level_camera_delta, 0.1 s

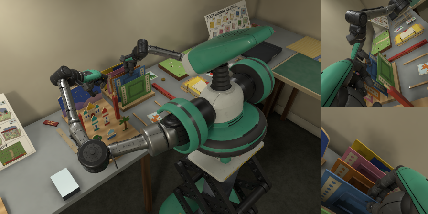R -165 825 1144, 0 100 0, -65 0 76, 0, tips 15 41 124, 25 52 125, 6 52 125, -9 40 59, -21 39 54. L -265 730 891, 15 96 21, -56 26 -78, 17, tips 17 -24 107, 17 -69 108, 6 -43 74, -10 -41 66, -21 -39 60. Base. Camera 992, 0 68 73, 100 0 0

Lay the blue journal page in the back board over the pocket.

R511468513500500500501t505535479i494482490m499482490r500501498l500501498 L500500500500500500501i500500500m500500500r500500499l500500500 B500500500
